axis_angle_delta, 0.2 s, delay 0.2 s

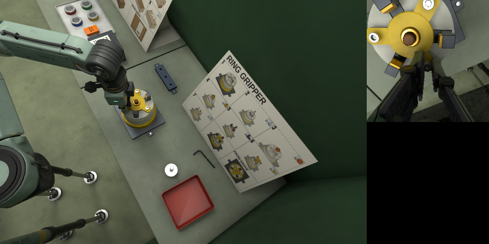R 536 129 128, 0 0 -100, -39 -92 0, 10. Base. Camera 537 -190 760, 24 27 -93, 90 -42 11

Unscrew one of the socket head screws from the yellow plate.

position: 0.0 0.1 0.0; rotation: 0.00 0.00 1.00 53.0; gripper: 0.0
base: 0.0 0.0 0.0
